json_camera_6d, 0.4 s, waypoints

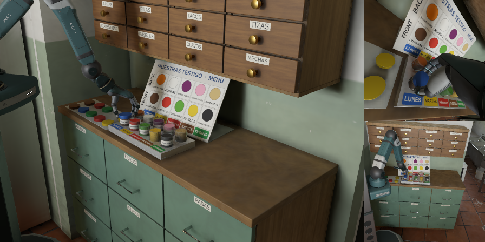R -233 -27 1594, 2 92 38, 95 -14 29, 43, tips 15 18 124, 21 76 125, 3 76 124. Base. Camera 1500, 0 -92 -38
{"arm": {"position": [-0.233, -0.027, 1.594], "rotation": [-0.319, -0.356, 0.878, 0.947, -0.143, 0.286], "gripper": 0.043, "thumb": [0.015, 0.018, 0.124], "index": [0.021, 0.076, 0.125], "middle": [0.003, 0.076, 0.124]}, "base": [0.000, 0.000, 0.000]}

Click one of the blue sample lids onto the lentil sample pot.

{"arm": {"position": [-0.233, -0.017, 1.598], "rotation": [-0.318, -0.354, 0.879, 0.948, -0.137, 0.287], "gripper": 0.029, "thumb": [0.019, 0.055, 0.113], "index": [0.020, 0.052, 0.119], "middle": [0.005, 0.064, 0.122]}, "base": [0.000, 0.000, 0.001]}
